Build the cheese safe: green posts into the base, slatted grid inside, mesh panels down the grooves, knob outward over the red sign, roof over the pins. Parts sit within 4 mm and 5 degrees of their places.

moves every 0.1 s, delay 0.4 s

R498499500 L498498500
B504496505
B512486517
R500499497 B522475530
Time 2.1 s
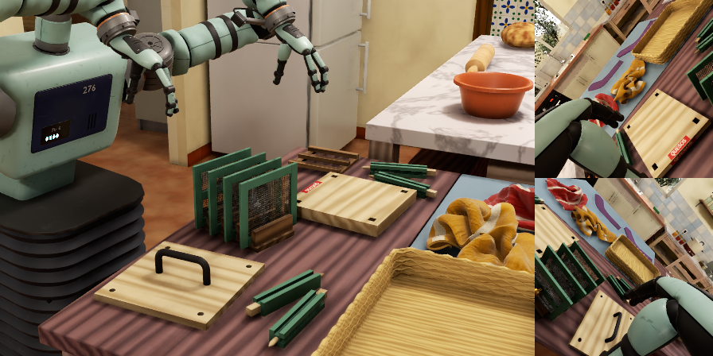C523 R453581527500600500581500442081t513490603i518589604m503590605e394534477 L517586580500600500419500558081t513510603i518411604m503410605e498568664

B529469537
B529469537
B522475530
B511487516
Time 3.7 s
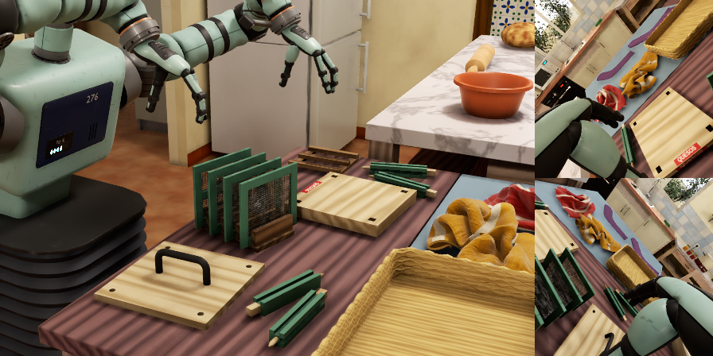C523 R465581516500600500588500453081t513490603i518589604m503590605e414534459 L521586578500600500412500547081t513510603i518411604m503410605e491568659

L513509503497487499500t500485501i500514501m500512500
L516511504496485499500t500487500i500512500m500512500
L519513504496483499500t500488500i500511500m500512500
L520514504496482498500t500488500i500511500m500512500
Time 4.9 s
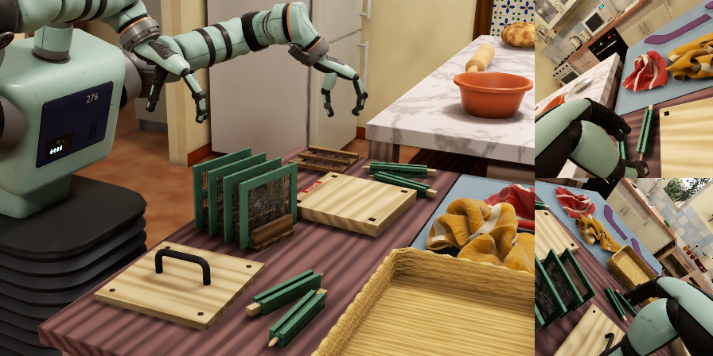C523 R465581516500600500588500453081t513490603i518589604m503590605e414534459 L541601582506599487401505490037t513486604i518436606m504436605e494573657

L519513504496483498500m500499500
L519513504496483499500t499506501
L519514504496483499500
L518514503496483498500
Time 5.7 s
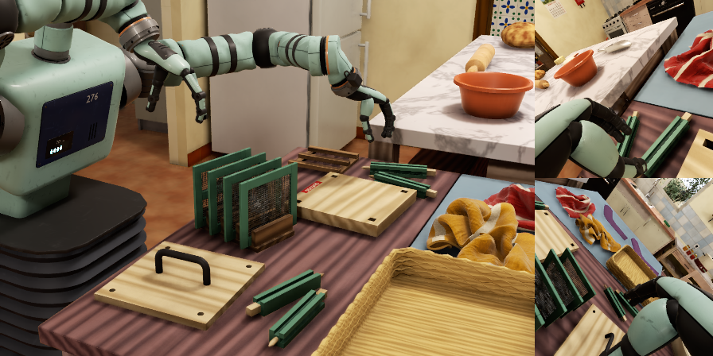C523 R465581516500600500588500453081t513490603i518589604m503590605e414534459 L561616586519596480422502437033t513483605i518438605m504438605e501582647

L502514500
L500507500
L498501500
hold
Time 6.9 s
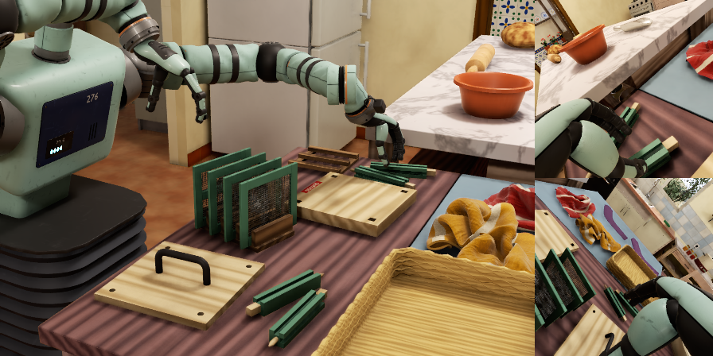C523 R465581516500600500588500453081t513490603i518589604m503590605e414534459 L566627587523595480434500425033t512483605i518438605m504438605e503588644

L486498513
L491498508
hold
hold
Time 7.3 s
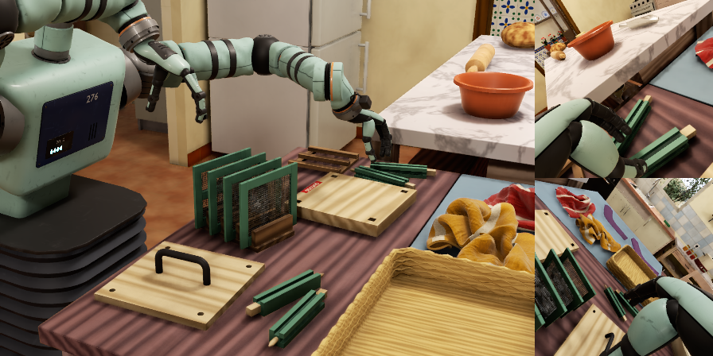C523 R465581516500600500588500453081t513490603i518589604m503590605e414534459 L560627593524595479434500425033t512483605i518438605m504438605e500586650

hold
hold
L498497499
L497496499
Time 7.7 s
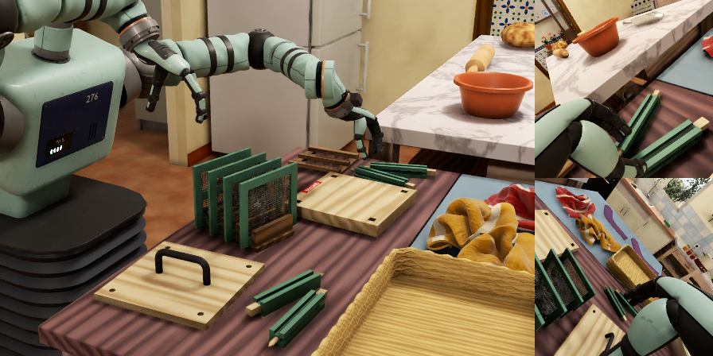C523 R465581516500600500588500453081t513490603i518589604m503590605e414534459 L557627596523595479434500425033t512483605i518438605m504438605e497583654

hold
L498497500
hold
hold
L499507500
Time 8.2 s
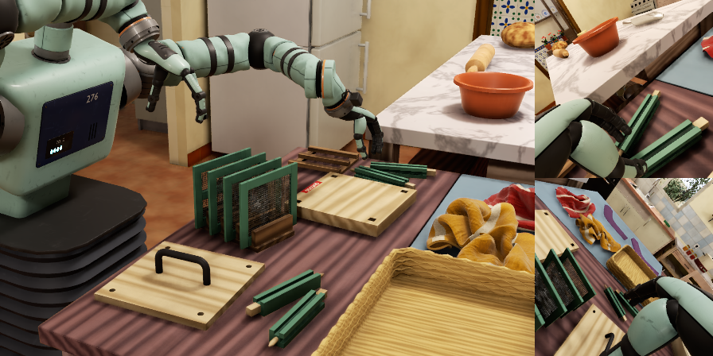C523 R465581516500600500588500453081t513490603i518589604m503590605e414534459 L557627596523595479434500425033t512483605i518438605m504438605e497583654

L499516500
L499520499
L499521500t500496500i500503500m500502500
L499517500t500494500i500505500m500504500
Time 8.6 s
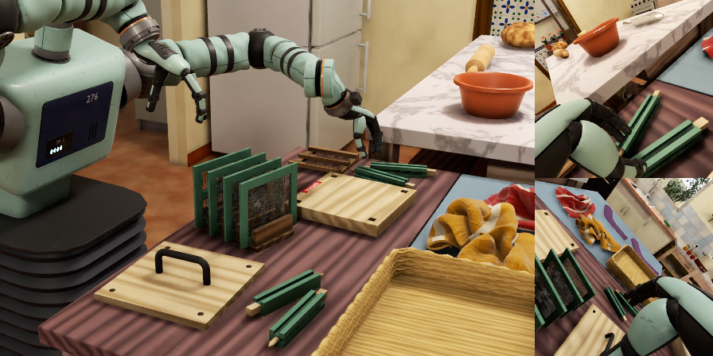C523 R465581516500600500588500453081t513490603i518589604m503590605e414534459 L557627596523595479434500425033t512483605i518438605m504438605e497583654

L499512500i500505500m500504500
L498510500t500495500i500505500m499503501
Lt500495500i500505500m499503501
Li500505500
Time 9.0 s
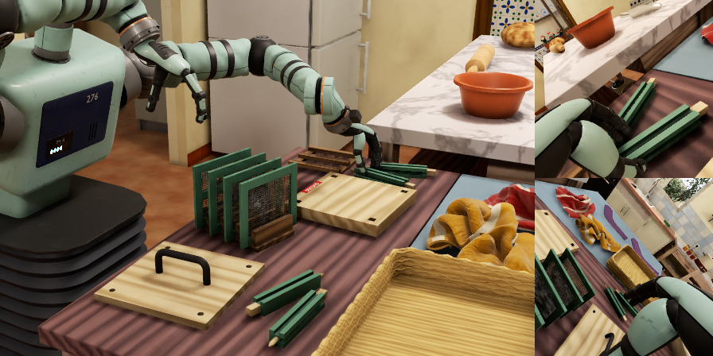C523 R465581516500600500588500453081t513490603i518589604m503590605e414534459 L557636596524595479434500425028t513481605i518440605m504441604e497588654

L500509500t500501500i500500499
L500509500498500502500m498503501
Lt500495499i500504499m498498501
Lt501487497i500509499m498499500
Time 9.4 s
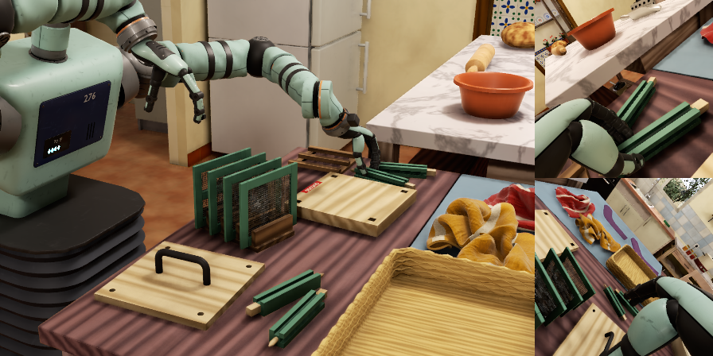C523 R464581516500600500588500453081t513490603i518589604m503590605e414534459 L557637596525595481434502425022t513477605i518444606m505441605e497588653

Lt502481494i499512497m498501499
Lt502479493i499513496
hold
L499506503t502481494
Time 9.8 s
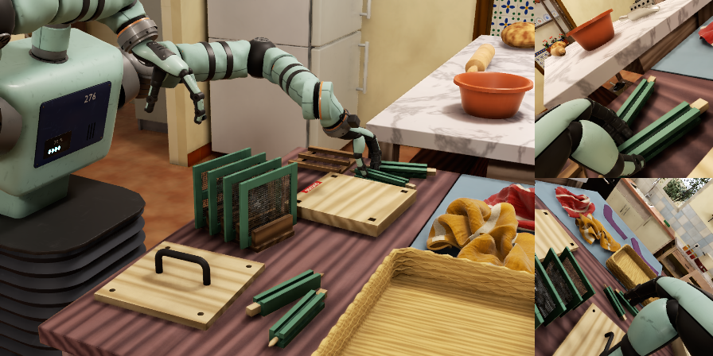C523 R464581515500600500588500453081t513490603i518589604m503590605e414534459 L557637595525595481433502425020t513477605i518445605m505445604e498589653

L499500503
L500491502499500502500
L501478499502502501500
L501467495505504501500t502484495i500511497
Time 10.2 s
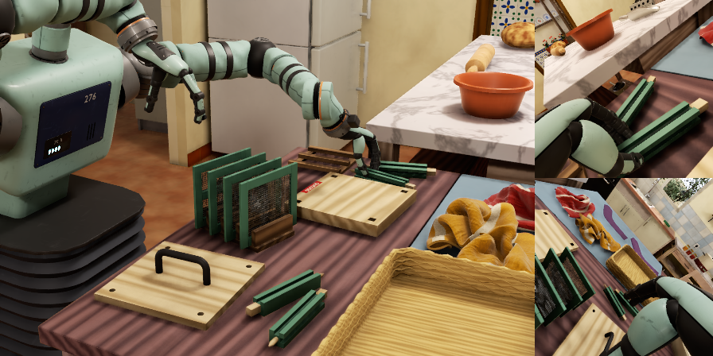C523 R464581516500600500588500453081t513490603i518589604m503590605e414534459 L557637595525595481433502425018t513476605i517446605m505445603e498589653

L500471491510507502500t502487496i500510497m500502500
L501480488513509502500
L503487488514510502500t503485496i499511497
L504490488515510502500t502487496i499510497
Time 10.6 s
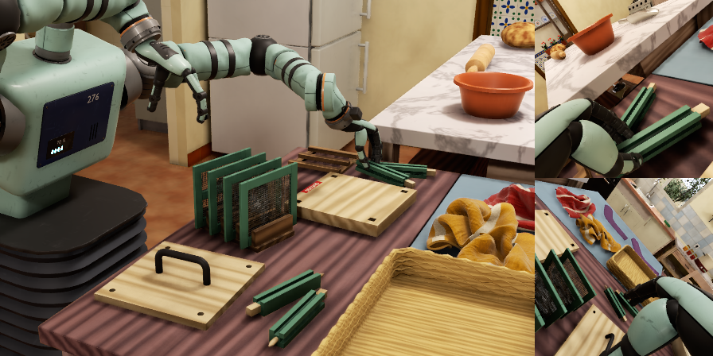C523 R465581516500600500588500453081t513490603i518589604m503590605e414534459 L558629595522596484431504428019t512476605i517445606m503444604e498585652

L503492488515510502500
L502492488515510502500
L501491487515510501500
L501491487514510501500
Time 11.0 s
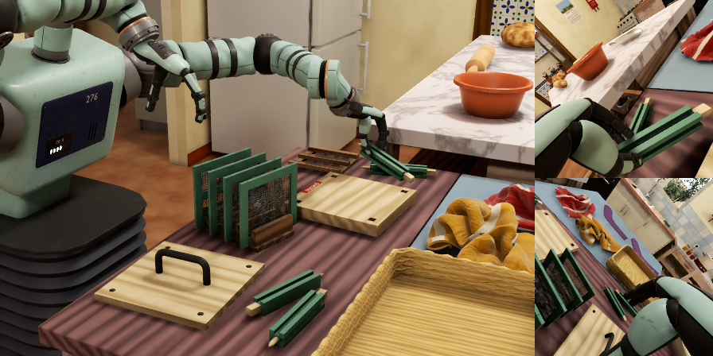C523 R465581516500600500588500453081t513490603i518589604m503590605e414534459 L559624591518598499422514439019t512475604i518445606m503443604e501585647

L502493488514510502500
L502493488515510502500
L501493487515511502500t500485496i500512496m501503499
L502492487514511502500t500484495i500514496
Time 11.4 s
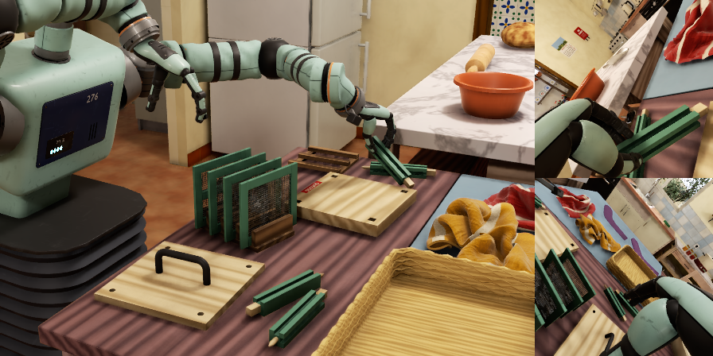C523 R465581516500600500588500453081t513490603i518589604m503590605e414534459 L560620586517596522412525458019t512476604i517445606m503444604e506586637

L502492488515510502500t499482494i500515495
L501493488515510502500
L501494487514511502500
L501493488514510502500t498482494
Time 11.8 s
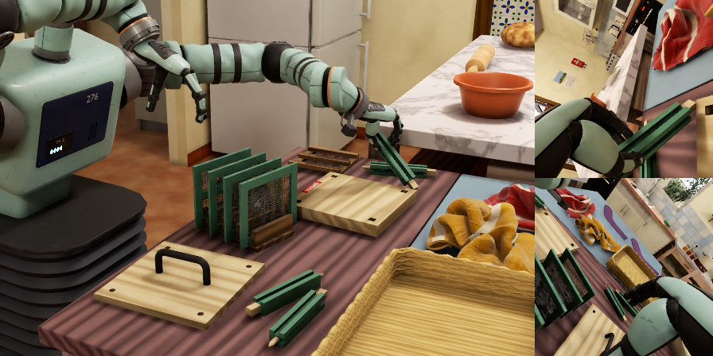C523 R465581516500600500588500453081t513490603i518589604m503590605e414534459 L562618582518591538407529477019t514476605i517444606m504445604e508586632

L501494488515510503500
L501493488515511502500t499488496i500511497m500502499
L501492489515511502500t501490497i500507498m500505498
L501492490514510502500
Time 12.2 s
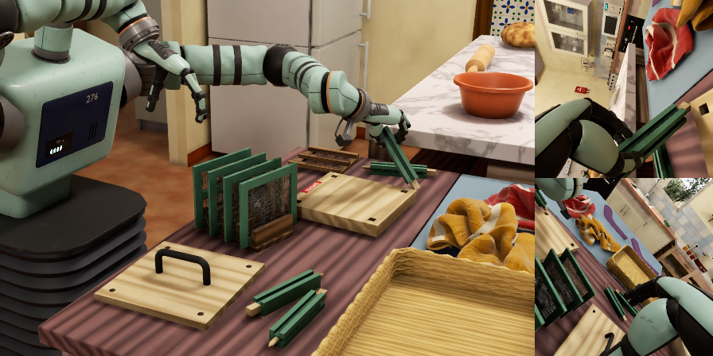C523 R465581516500600500588500453081t513490603i518589604m503590605e414534459 L564615577523580555404529498018t513475605i517445606m504445604e509586625

L500493489514510502500t503490497
L501493489515510502500
L501493489515510502500
L501493489514510502500
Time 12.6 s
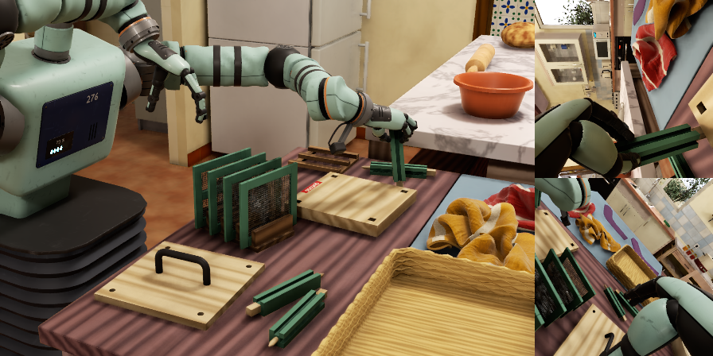C523 R465581516500600500588500453081t513490603i518589604m503590605e414534459 L565612572530567568405523519016t510474604i517448605m504442605e510586620

L501493490514510502500
L501494491513509502500
L500496492511508501500
L500499494509507501500
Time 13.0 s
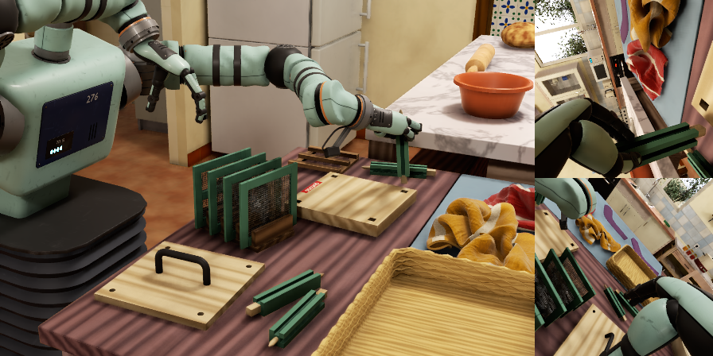C523 R465581516500600500588500453081t513490603i518589604m503590605e414534459 L567608567540549577409512540017t511474604i518448605m504443605e510584615

L499504496507505501500
L499507497504503501500
L499504499502501500500
hold
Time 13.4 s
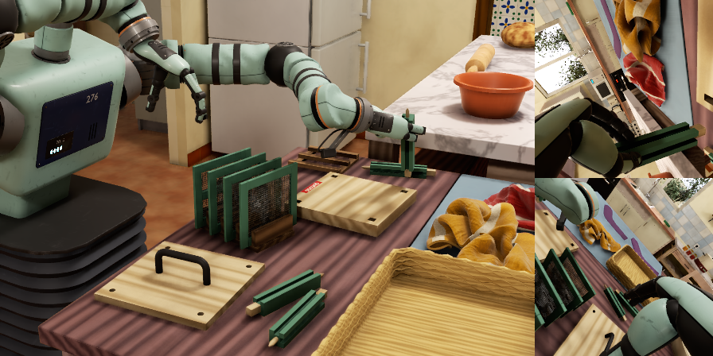C523 R465581516500600500588500453081t513490603i518589604m503590605e414534459 L568607563549537579414502552017t512474604i518448605m504443605e510583613

L498499500
hold
hold
hold
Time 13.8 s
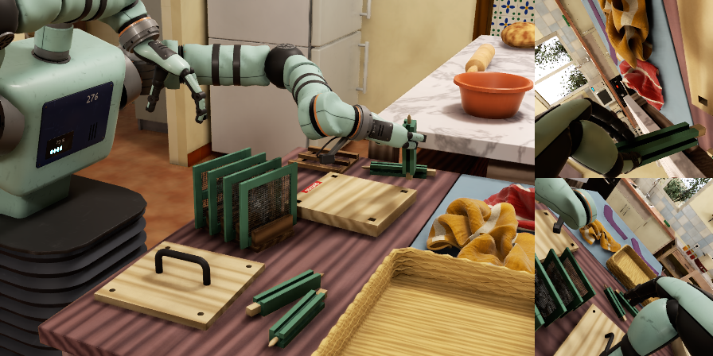C523 R465581516500600500588500453081t513490603i518589604m503590605e414534459 L568609562551533579416498555017t512474604i518448605m504443605e511584612

hold
L499499501
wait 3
L498496500498501501500
L497494500495502502500
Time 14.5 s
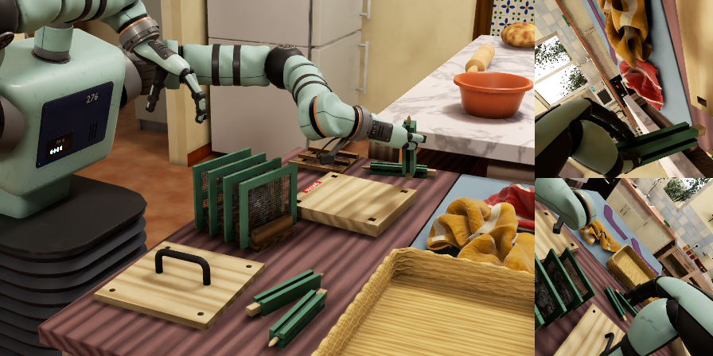C523 R465581516500600500588500453081t513490603i518589604m503590605e414534459 L568610562551533579416498555017t512474604i518448605m504443605e511584612

L497491501492504504500
L497490501490505505500e499489512
L498488501488505506500
L498488501487505506500
L497490501488505505500i499506498m500506497
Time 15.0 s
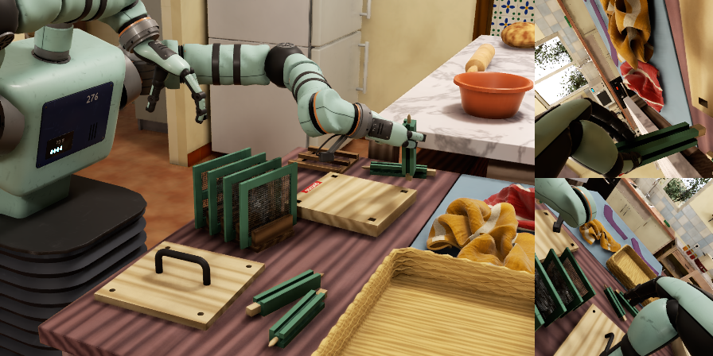C523 R465581516500600500588500453081t513490603i518589604m503590605e414534459 L568609562552537577417499556017t512474604i518448605m504443605e510583614

L497494500490505505500t502490497
L498500500493503503500t502490498
L499505500495502502500
L499504500
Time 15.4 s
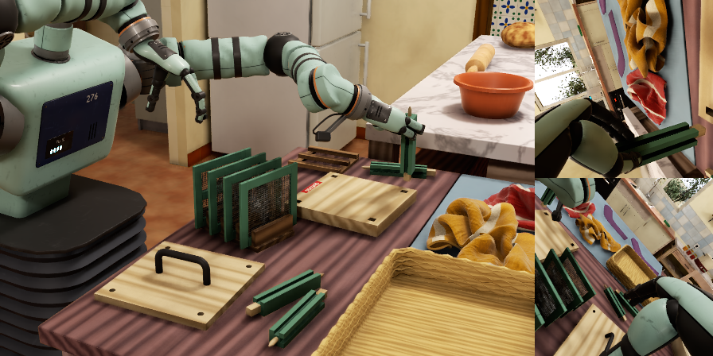C523 R465581516500600500588500453081t513490603i518589604m503590605e414534459 L567605562553554565422502562017t512474604i518448605m504443605e510579621

hold
hold
L499498500500500503500
L499498500501501506500
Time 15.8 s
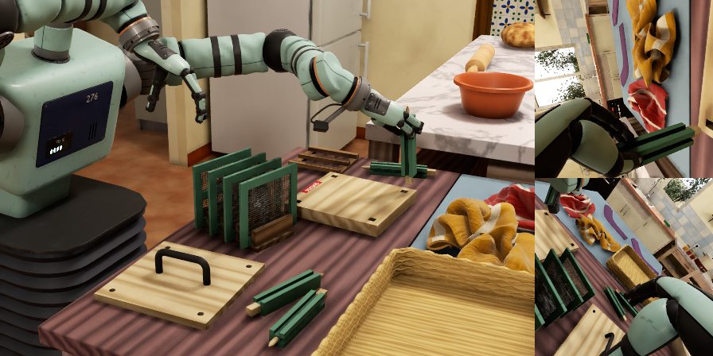C523 R465581516500600500588500453081t513490603i518589604m503590605e414534459 L567606562553564555425506566017t512475604i517448605m504444604e509578625

L499498500502501506500
L499499501501501505500
hold
L499498500
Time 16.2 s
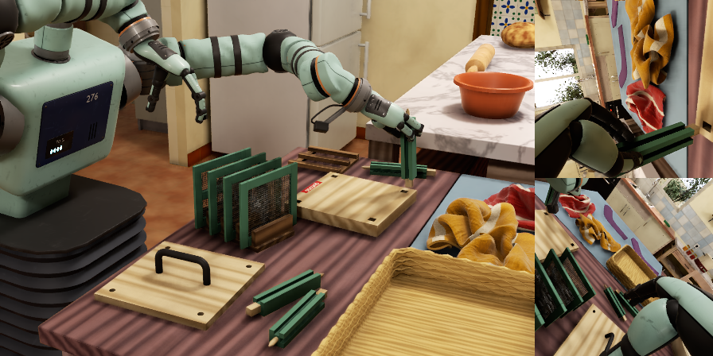C523 R465581516500600500588500453081t513490603i518589604m503590605e414534459 L567607562552566555425504566017t512475605i517448605m504444604e509578626

hold
hold
L498500499
L499502498
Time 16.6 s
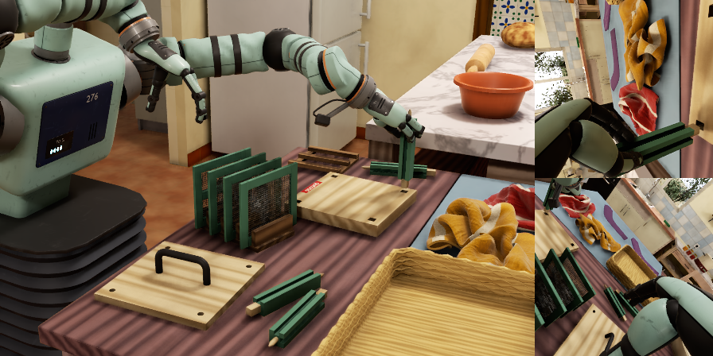C523 R465581516500600500588500453081t513490603i518589604m503590605e414534459 L567607562548568555426498567017t512475605i517448605m504444604e509578625

L499503498500500501500
L498503499t500489497
L498503500
L499502500
L499501500
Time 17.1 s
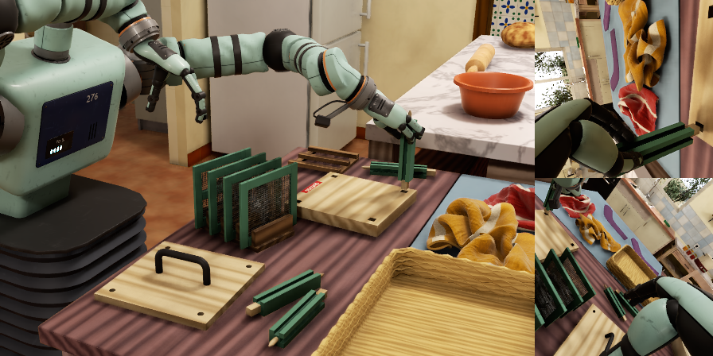C523 R465581516500600500588500453081t513490603i518589604m503590605e414534459 L567608562548568555426498567017t512475605i517448605m504444604e509578625

hold
Lt501488496
Lt501486496i500508498m500506498
Lt501481493i500511496m500508497
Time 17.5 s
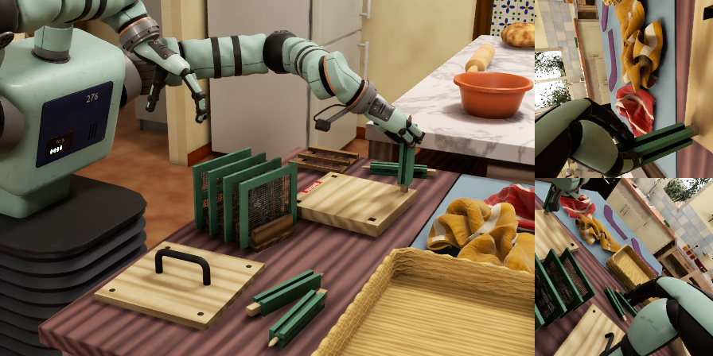C523 R465581516500600500588500453081t513490603i518589604m503590605e414534459 L567610561547569555426497567017t512474605i517448605m504444604e509579625

L498501501t503472487i500518493m500511495
L496503501t503471487m500512495
L496505501500499500500t503471487i500520492m501513495
L497506501
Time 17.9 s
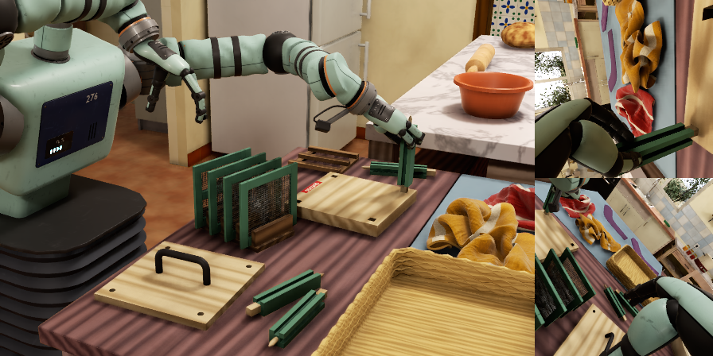C523 R465581516500600500588500453081t513490603i518589604m503590605e414534459 L567610561547569555426497567016t512474604i517447605m504443604e509579624

L498506501
L499507502
L500508502
L500508502
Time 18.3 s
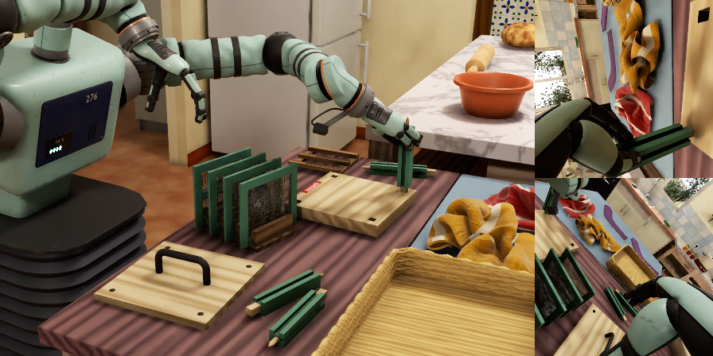C523 R465581516500600500588500453081t513490603i518589604m503590605e414534459 L566611561547569555426498567015t511473604i514447605m503444604e509580625

L500507502
L500506502500499500500
L499505502
L499505502500500501500
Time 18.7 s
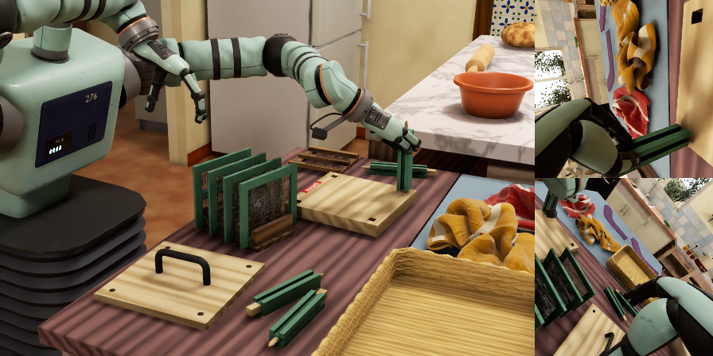C523 R465581516500600500588500453081t513490603i518589604m503590605e414534459 L566614561547569555426498567015t510473604i513447605m504444604e509581625

hold
hold
L501504502
L503503502t505478492i503517494m500510496
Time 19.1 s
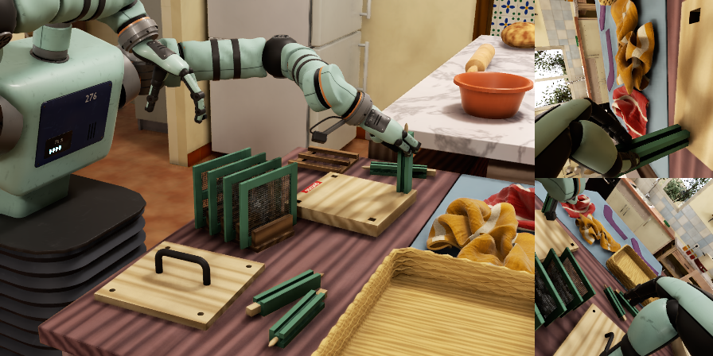C523 R465581516500600500588500453081t513490603i518589604m503590605e414534459 L566615561548569555425499566015t509473604i513447605m504443604e509582625

L502502503t502492498i502505499m500504499
L500501502t500501500i500499500m500499500
L500501502t500501500i499498500
Lt500502500i499497500m500498500
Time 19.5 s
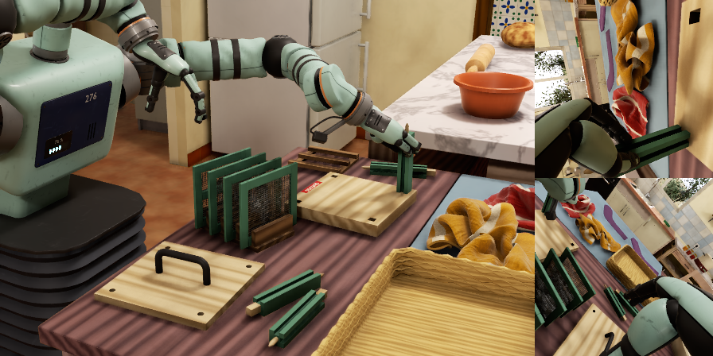C523 R465581516500600500588500453081t513490603i518589604m503590605e414534459 L566615561548569554425499567015t509473604i513447605m504443604e509582625

Lt501502500i499497500m500498500
R498498499 L498496501t501507500i499492500m500495500
R499499491500502500500 L497492500t503508500i502490500m500495500
R501499480500503500500 L496486500i502493500
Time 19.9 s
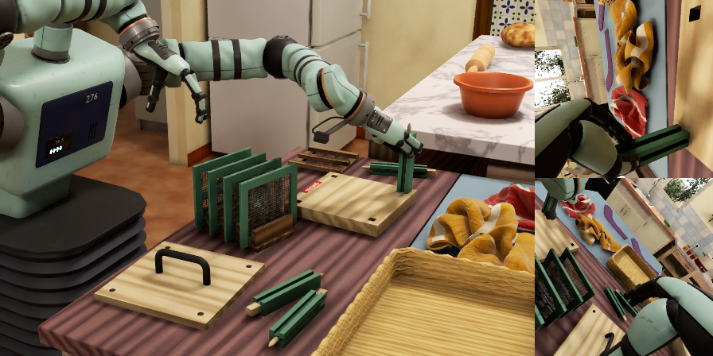C523 R465581516500600500588500453081t513490603i518589604m503590605e414534459 L567615561547569555425498567019t508475604i513447605m504441605e509582625

R502500469500505500500 L497478500t503503500i503497500m500501500
R503500461500507500500 L498470499i503500500
R503500454500507500500 L498464499e500484495
R504500450500508500500 L499460500t501497500i502502500e499481495
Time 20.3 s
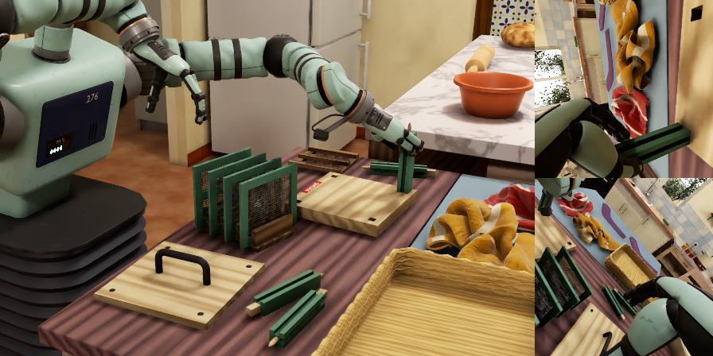C523 R465581513499600500587500452081t513490603i518589604m503590605e412534458 L566614562547569555425498567032t510482604i514439605m503436605e509581625

R504500449499509499500 L499460501t501495500i501504500m500504500
R504500449499509499500 L498464501i500504500
R504500449499508500500 L499470500t500496500i500504500m500504500
R505500448499508500500 L499475500t500497500i500504500m500504500
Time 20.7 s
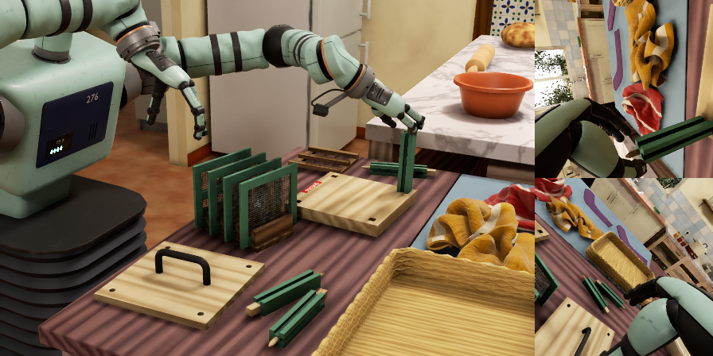C523 R467582495499600501582501443081t513490603i518589604m503590605e403538450 L566600561547569555425498567033t512483604i517438605m503437605e509576625

R505500448499509500500 L499485500t500497500i500504500m500504500
R505500450499509500500 Lt500497500m500504500
R504500454499508499500 L499498501m500500501
R504500460499506499500 Lt501488497i500508498m500503499
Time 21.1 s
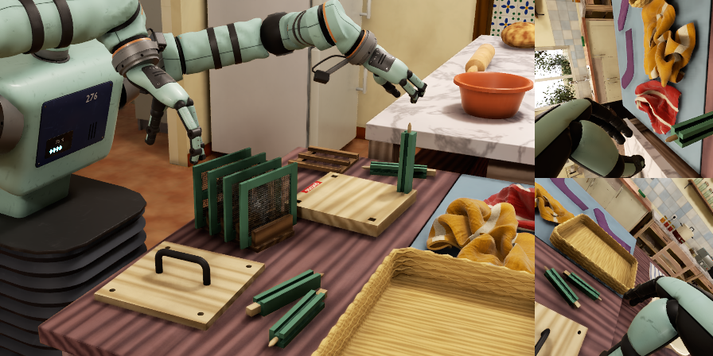C523 R469582472499600501574501433081t513490603i518589604m503590605e392543443 L566586561547569555425498567024t513478604i518442605m503441605e508569623

R503499468500505500500 Lt500499500i500501500m500501500
R502499476500504500500 Lt501492498i500506499m500504499
R501499487499503500500 Lt499505502i500497501m500500501
hold
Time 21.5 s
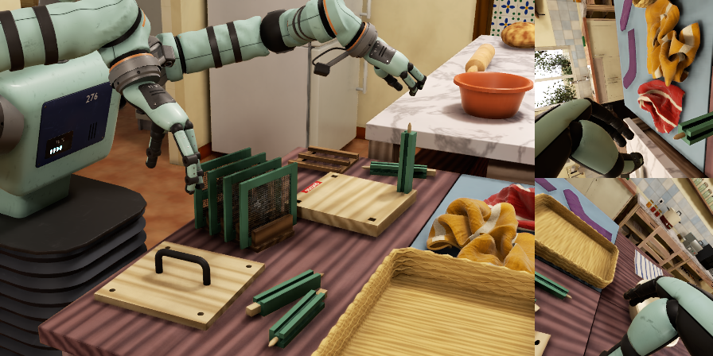C523 R472583448500600500564501424081t513490603i518589604m503590605e386548440 L566583561547569555425498567015t513474604i518447605m503445605e508567622

hold
Lt500503500
hold
R499498501
